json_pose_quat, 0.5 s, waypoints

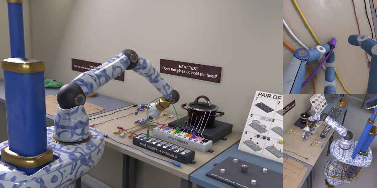R 593 -22 30, 4 74 -68, 88 29 37, 26, tips 0 -9 147, 40 23 146, -7 4 147. Base. Camera -822 -814 590, 84 48 -24, 50 -87 4
{"arm": {"position": [0.593, -0.022, 0.030], "rotation": [0.191, -0.480, -0.779, -0.354], "gripper": 0.026, "thumb": [0.000, -0.009, 0.147], "index": [0.040, 0.023, 0.146], "middle": [-0.007, 0.004, 0.147]}, "base": [0.000, 0.000, 0.000]}

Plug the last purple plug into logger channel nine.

{"arm": {"position": [0.594, -0.023, 0.030], "gripper": 0.008, "thumb": [0.000, -0.008, 0.147], "index": [0.016, 0.009, 0.149], "middle": [-0.006, 0.004, 0.146]}, "base": [0.000, -0.001, 0.000]}
